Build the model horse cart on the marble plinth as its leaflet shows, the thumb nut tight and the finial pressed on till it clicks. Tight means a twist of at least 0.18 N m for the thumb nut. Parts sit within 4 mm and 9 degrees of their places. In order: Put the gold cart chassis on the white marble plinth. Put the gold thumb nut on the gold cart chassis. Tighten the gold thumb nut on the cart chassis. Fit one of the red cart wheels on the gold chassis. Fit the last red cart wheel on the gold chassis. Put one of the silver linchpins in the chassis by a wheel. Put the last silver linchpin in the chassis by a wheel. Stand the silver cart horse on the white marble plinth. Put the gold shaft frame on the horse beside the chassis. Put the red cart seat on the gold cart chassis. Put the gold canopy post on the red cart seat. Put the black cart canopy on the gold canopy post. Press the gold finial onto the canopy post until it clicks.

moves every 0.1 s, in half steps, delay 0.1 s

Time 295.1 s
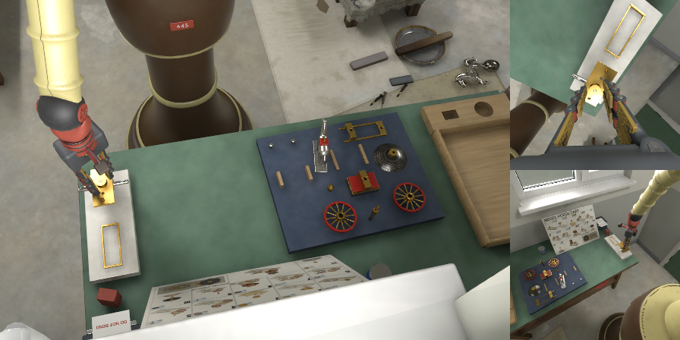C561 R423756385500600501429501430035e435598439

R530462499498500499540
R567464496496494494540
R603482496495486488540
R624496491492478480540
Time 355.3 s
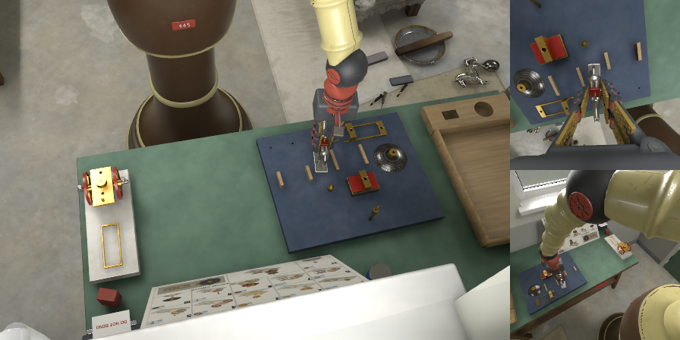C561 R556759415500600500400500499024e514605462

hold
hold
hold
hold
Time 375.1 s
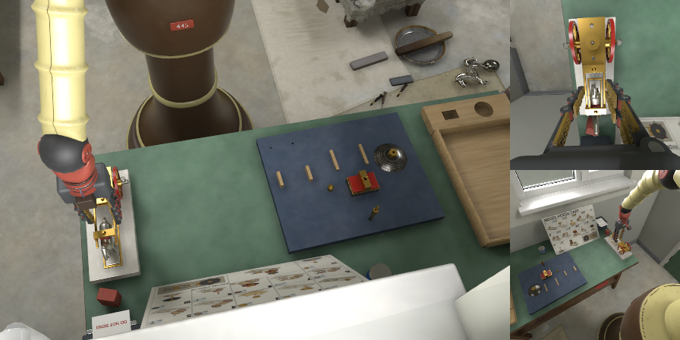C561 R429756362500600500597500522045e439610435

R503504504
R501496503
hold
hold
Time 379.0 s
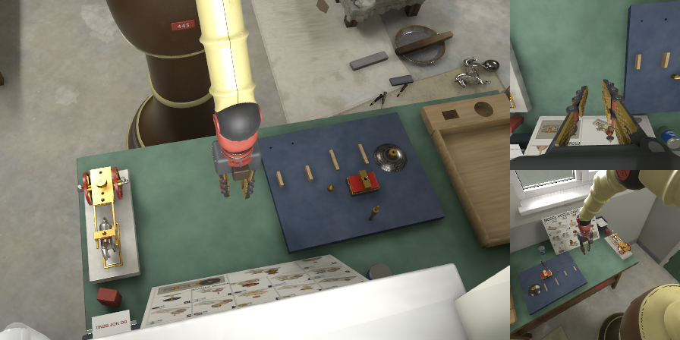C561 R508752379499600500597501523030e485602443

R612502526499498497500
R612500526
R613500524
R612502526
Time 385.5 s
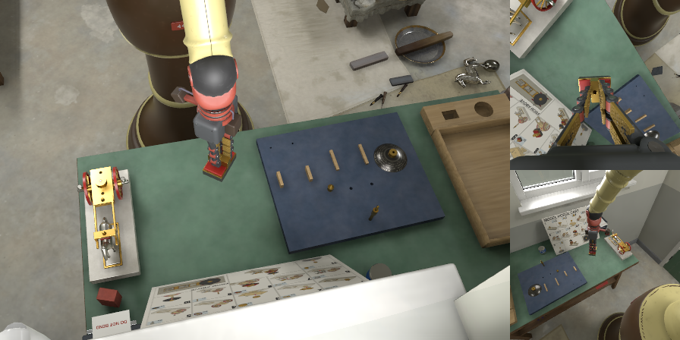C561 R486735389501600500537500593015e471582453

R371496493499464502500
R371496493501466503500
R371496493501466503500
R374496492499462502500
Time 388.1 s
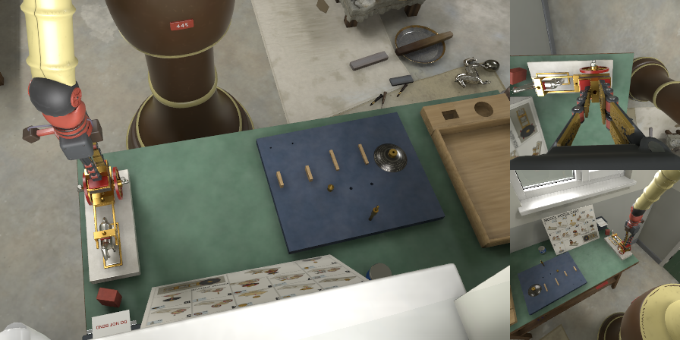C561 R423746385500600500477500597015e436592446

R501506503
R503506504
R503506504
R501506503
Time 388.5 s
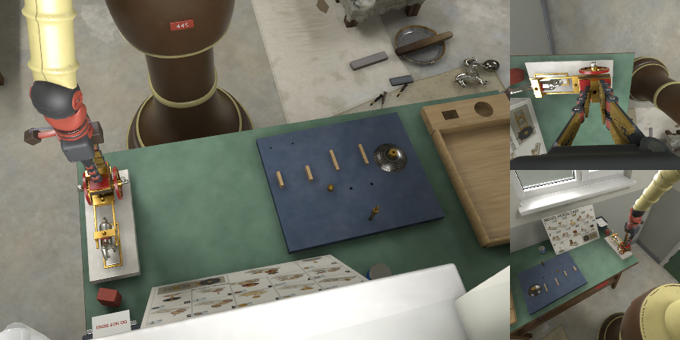C561 R423748385500600500477500597015e436593445

R501506503
R501504503
R501506503
R501506503
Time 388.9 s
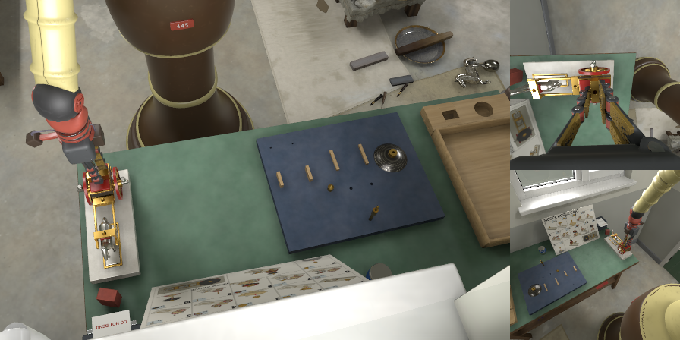C561 R423751385500600500477500597015e435595444

R501504503
R503494504
hold
hold
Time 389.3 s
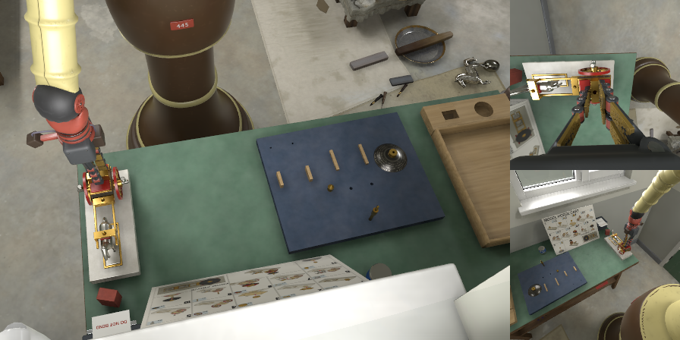C561 R423751385500600500477500597015e435595444

R501496503
hold
hold
R501496503500500500511
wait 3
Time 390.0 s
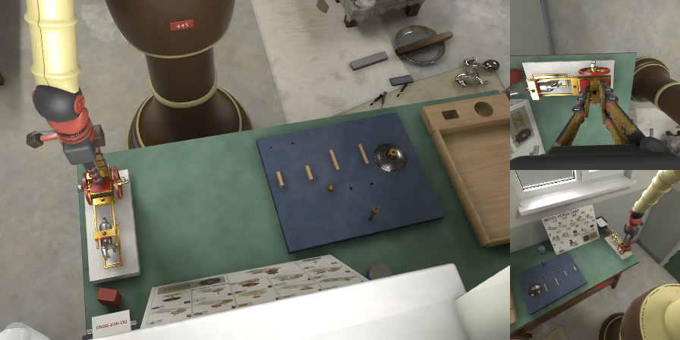C561 R423751385500600500477500597016e435595444

hold
hold
hold
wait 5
R503498504
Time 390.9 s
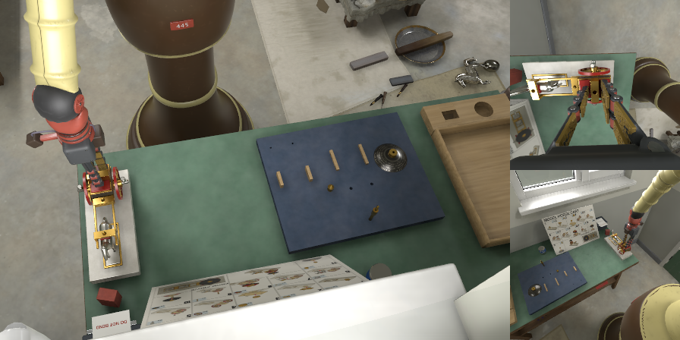C561 R423751385500600500477500597026e435595444

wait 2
R507474504
R518454505
R555450497500498500500
R595468495502492501500
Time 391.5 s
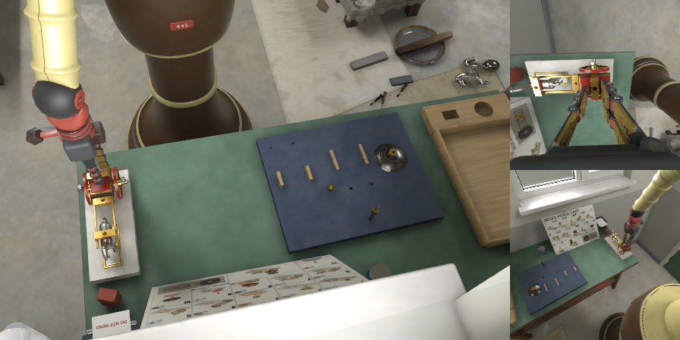C561 R426745385500600500477500597026e439590447

R619482491502482501500
R625494492501474498500
R623498493499474497500
R623500493499478497500
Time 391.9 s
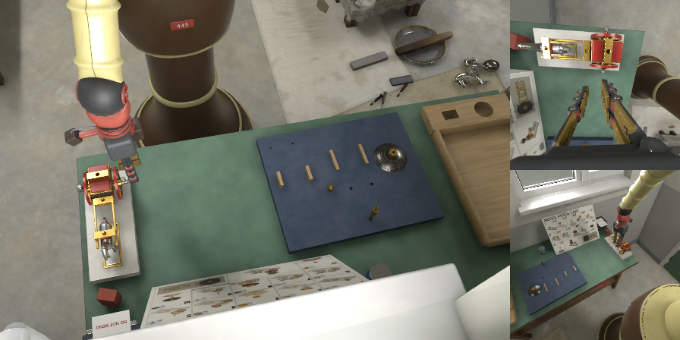C561 R451743383500600501463499593026e454589446

R623498493501480498500
R623500493501480498500
R624500491498480499500
R624500491498480499500
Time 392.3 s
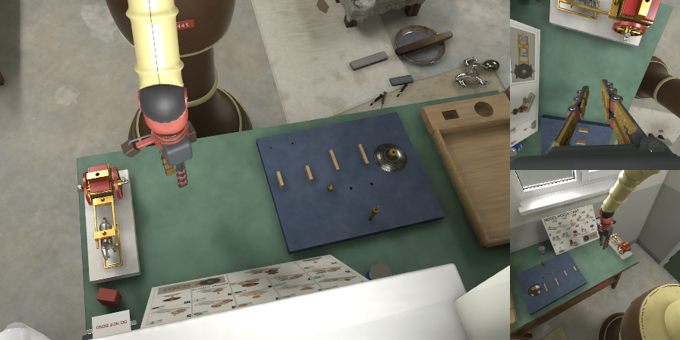C561 R473743381499600501451499587026e465591445

R624500491499480497500
R622500490499480497500
R622500490499480497500
R622500490499480497500
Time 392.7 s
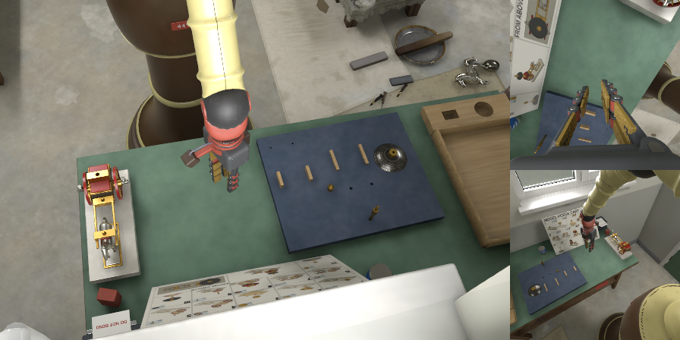C561 R503744379499600501438499578026e484596445

R622498490499480497500
R619500491499480497500
R619500491499482497500
R619500491499482497500
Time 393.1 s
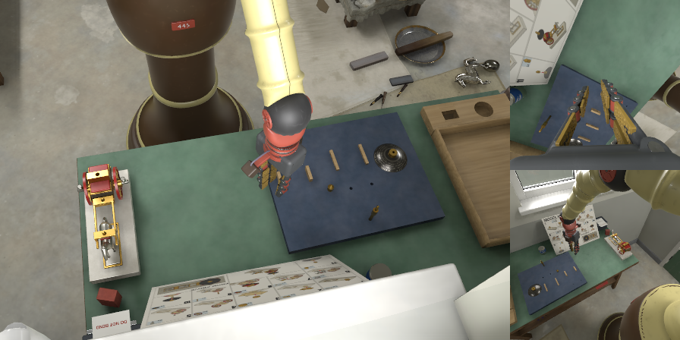C561 R526745377499600501428499570026e494601445

R622498490499480497500
R622498490499480497500
R621500492499476497500
R619502491499472497500
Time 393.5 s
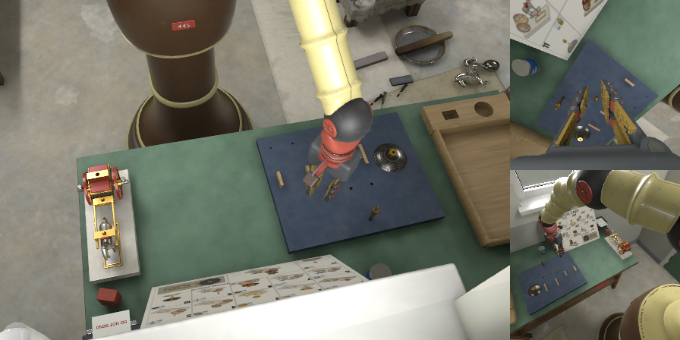C561 R556745374499600501418499557026e511614445

R616506492499476497500
R609508493499484497500
R581514494499492497500
R551516497
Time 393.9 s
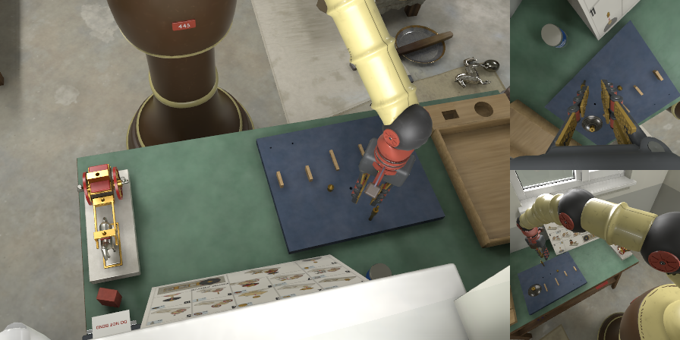C561 R580747372499600501410499544026e522631445

R518510500
R502500501
hold
hold
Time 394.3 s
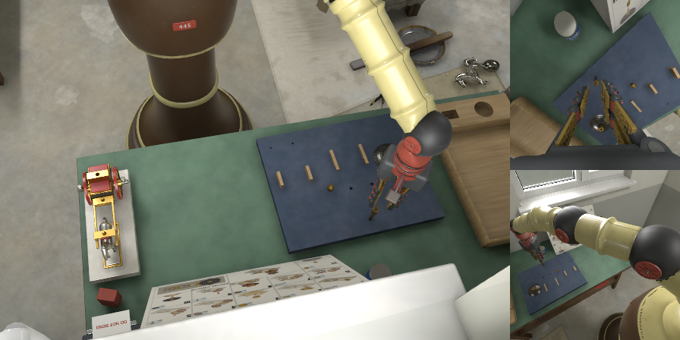C561 R585750372500600501410499544026e523635445

hold
hold
R495496502
R492494503
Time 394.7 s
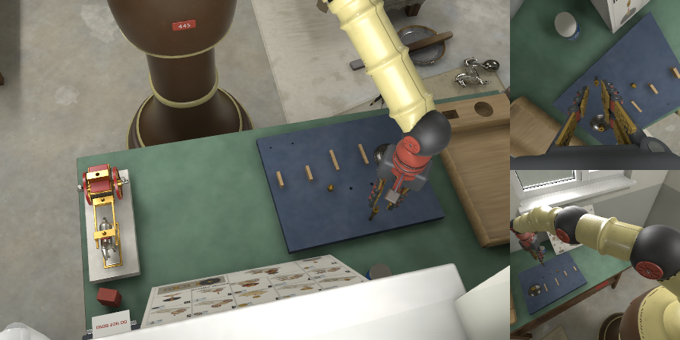C561 R585750372500600501410500544026e523635445

hold
hold
R496496503
hold
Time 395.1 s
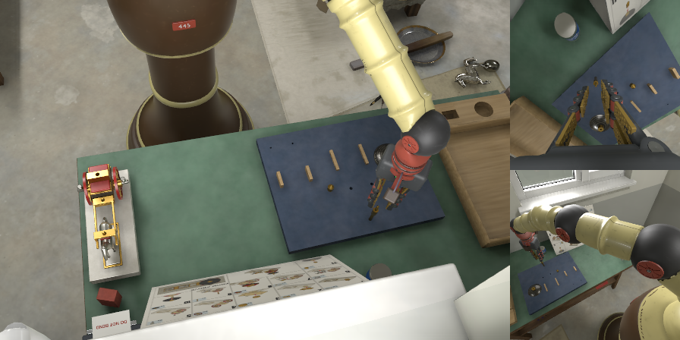C561 R585750372500600501410500544026e523634445

R496504503
R494520504
R493536505
R494544504
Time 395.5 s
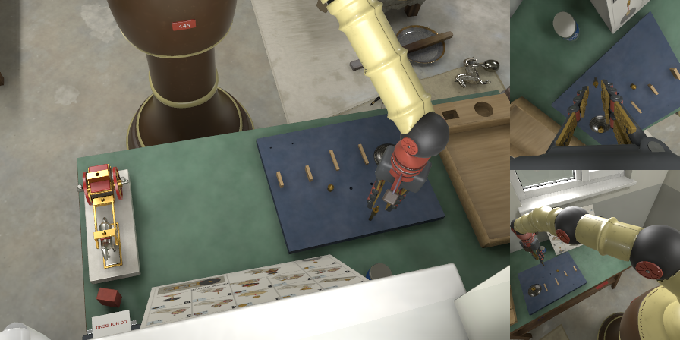C561 R584753372500600501410500544026e523638445

R496544503
R496540503
R495530504
R496512503
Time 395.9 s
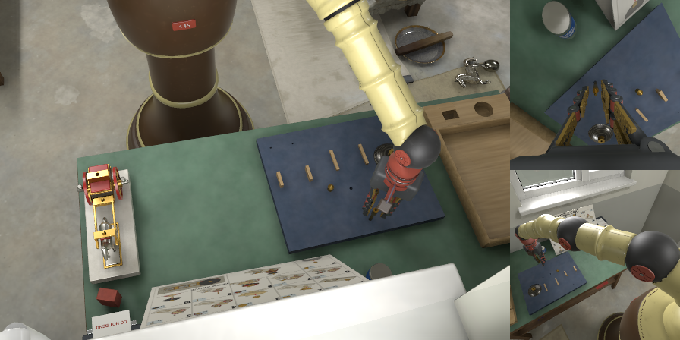C561 R584763372500600501410499544026e524646445

R496498503
hold
R495496504500500500474
hold
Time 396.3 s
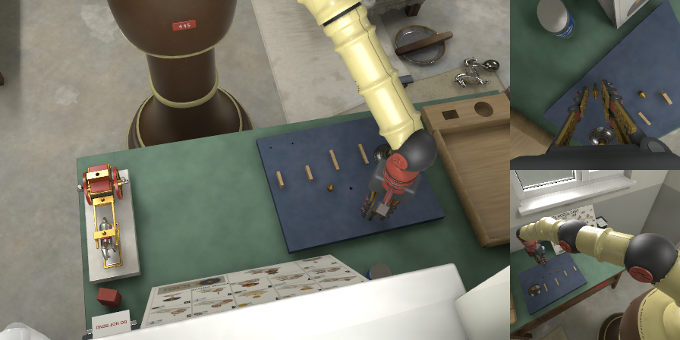C561 R584764372500600501410500544026e524647445

hold
hold
hold
hold
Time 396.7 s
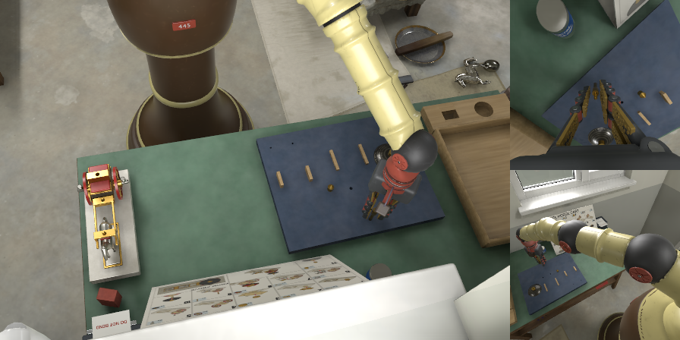C561 R584765372500600501410500544013e524647445

hold
hold
hold
hold
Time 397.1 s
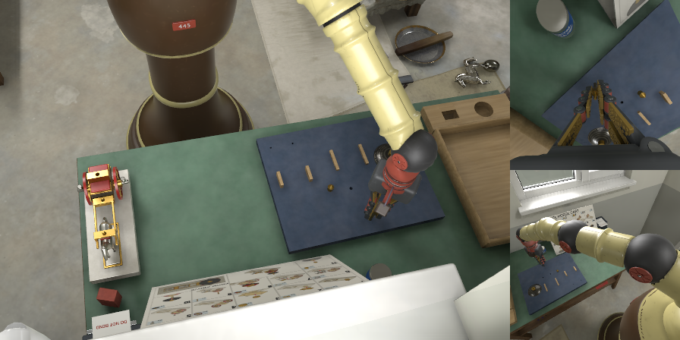C561 R584765372500600501410500544010e524647445

hold
hold
R494470504
R485448503
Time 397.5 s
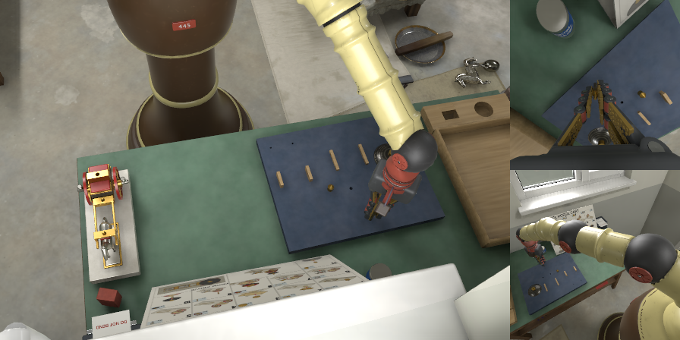C561 R584765372500600501410500544010e523645445

R454438506
R419450510502502501500
R395458512502506501500
R385466511502512501500
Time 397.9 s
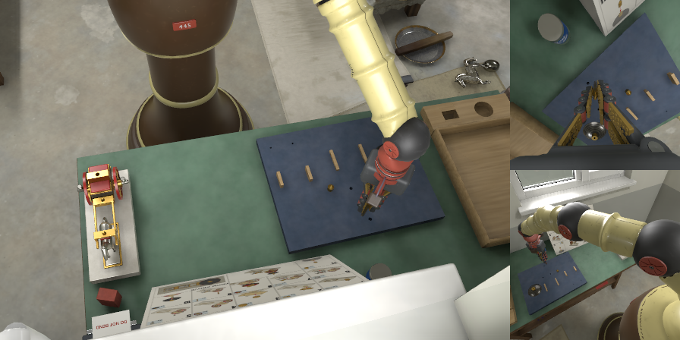C561 R576755373501600500410500544010e519630444

R377472511501514503500
R375476512501512503500
R375476512501510503500
R372476513502510501500
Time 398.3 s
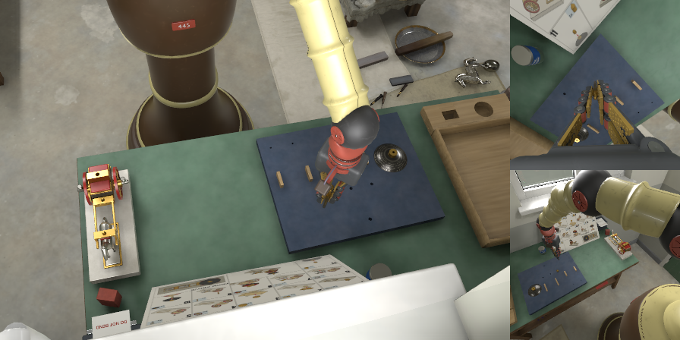C561 R551749374501600500414500552010e507612444

R373474511502510501500
R373476511502510501500
R376476511501510503500
R376478511501510503500
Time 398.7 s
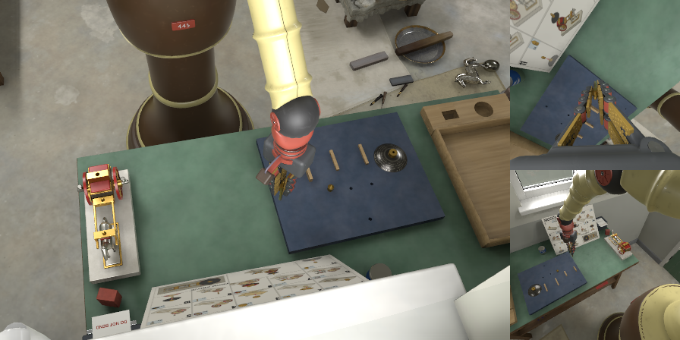C561 R521745377501600501419501559010e489598444

R375476512501508503500
R375476512499508502500
R375476512499510502500
R376478511502510501500
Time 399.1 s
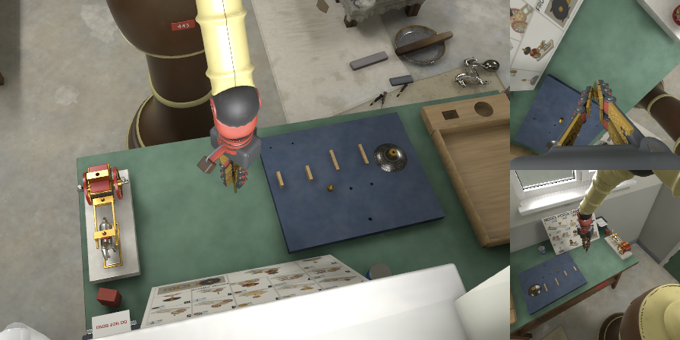C561 R495740379501600500423501564010e475590446

R374478510502510501500
R374478510501510503500
R376476511499510502500
R376476511499510502500
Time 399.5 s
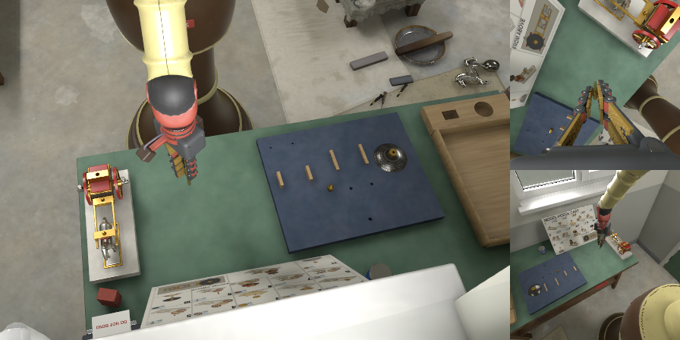C561 R469736381501600500428500569010e460584448

R376476511501510503500
R376476511501512503500
R378480510499512502500
R380486511499510502500
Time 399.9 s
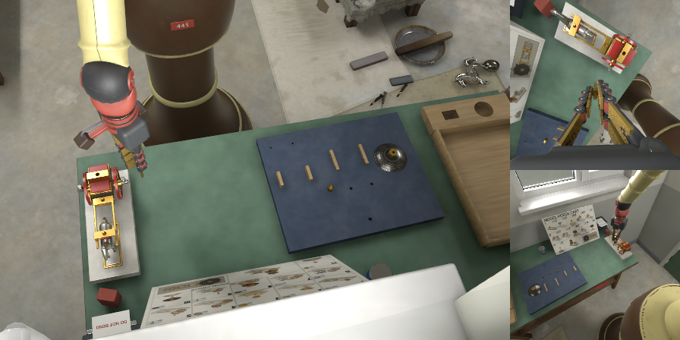C561 R443732384501600500434500575010e445581451

R399494509501508503500
R430504505
R462506503
R487502503
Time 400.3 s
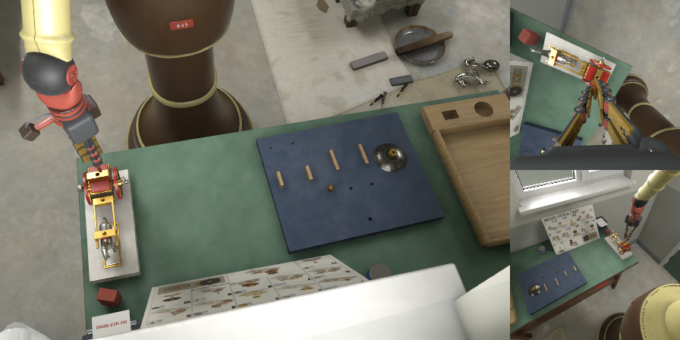C561 R424732385500600501437500578010e437582451

hold
hold
hold
hold
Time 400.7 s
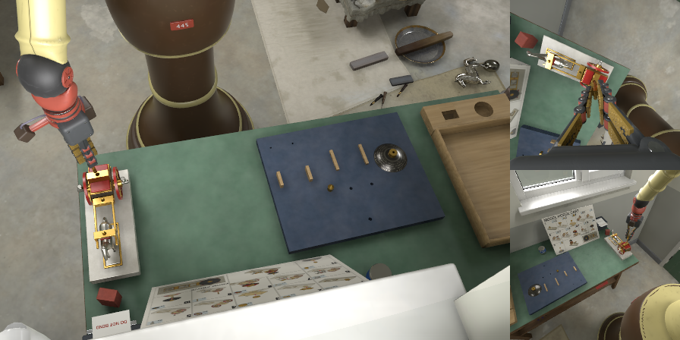C561 R423732385500600500437499578010e437582451

hold
R504496502
R505496503
hold
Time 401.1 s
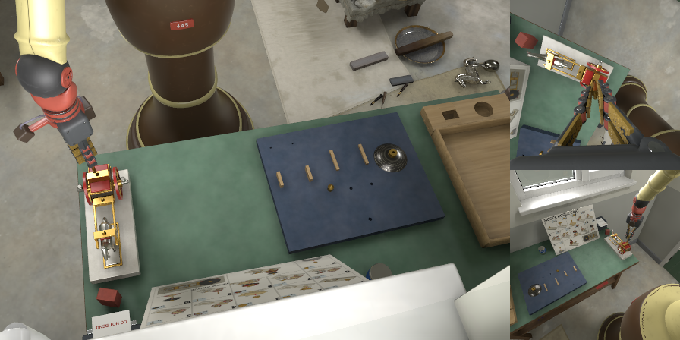C561 R423732385500600500437499578010e437582451

hold
hold
hold
R503496504498500499500
R504498505
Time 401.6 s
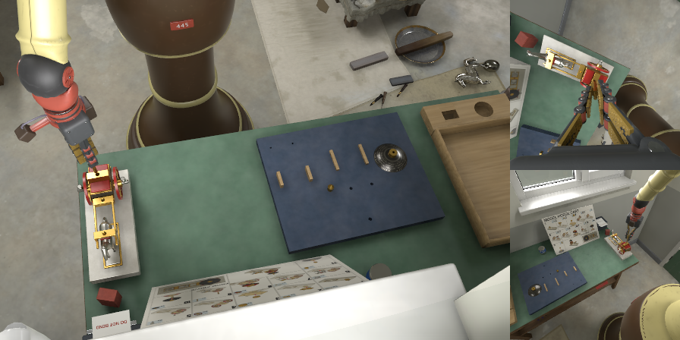C561 R423732385500600500437499578010e437582451

R503502504
R503506504
R501508503
R501508503
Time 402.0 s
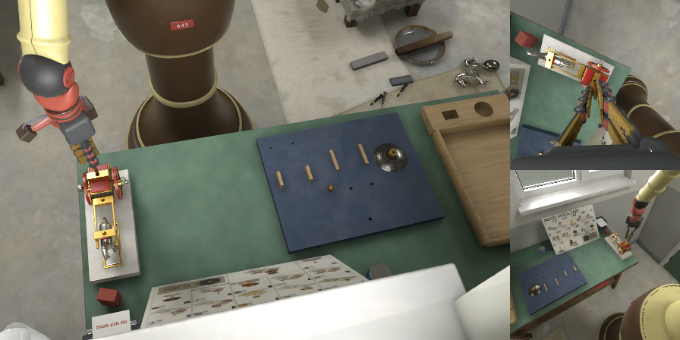C561 R424734385500600500437500578010e437583451

R501506503
R501506503
R502508505
R503508504
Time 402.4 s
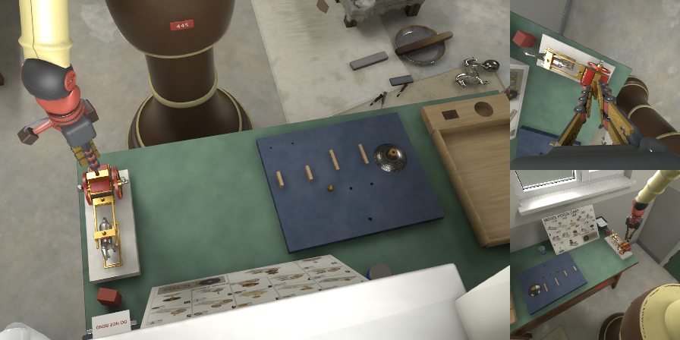C561 R423736385500600499437501578010e437584450

R503508504
R503508504
R500510504
R500508504
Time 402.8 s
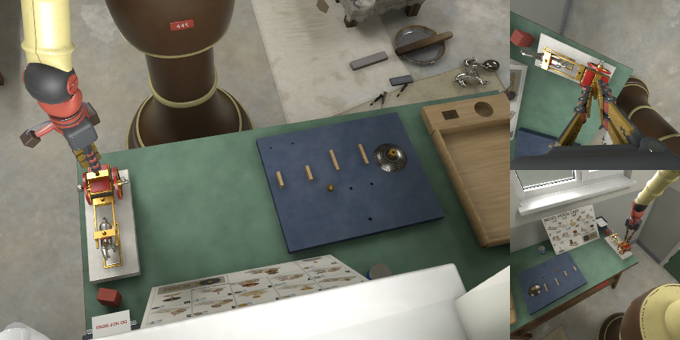C561 R424739385500600499437500578010e436586449

R500508504
R502506505
hold
R501496503
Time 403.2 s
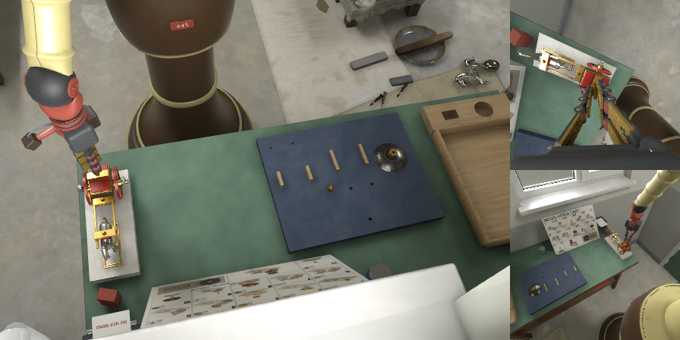C561 R423740385500600499437501578010e436587448

hold
hold
hold
hold
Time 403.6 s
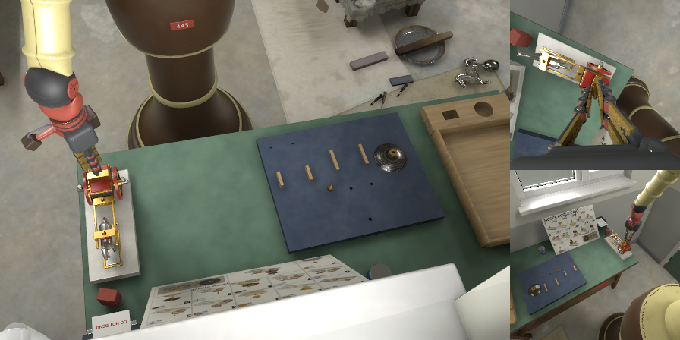C561 R423740385500600500437500578010e436587448

R503496504
R502496505500500500513
hold
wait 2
R502496501
